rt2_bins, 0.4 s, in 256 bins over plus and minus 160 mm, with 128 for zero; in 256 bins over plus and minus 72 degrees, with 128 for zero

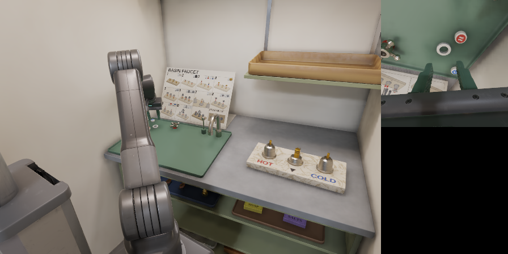R 607 509 66, 28 20 -94, -57 82 0, 40. Camera -201 -345 609, 70 53 -47, 58 -81 -6

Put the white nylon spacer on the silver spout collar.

0 128 128 113 128 128 128 161
